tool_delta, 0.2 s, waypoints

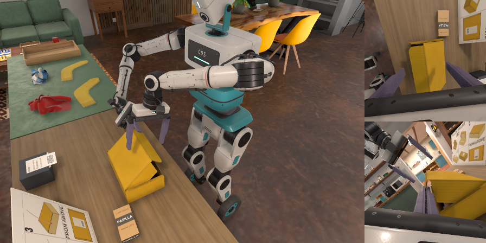R -198 672 787, 51 0 -86, -59 73 -35, 2. L -141 618 656, -20 97 -13, -83 -24 -50, 128. Base. Camera 818, 0 62 79, 100 0 0

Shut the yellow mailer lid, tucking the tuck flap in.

R495508500500500483498 L490500514507500500475 B500500500
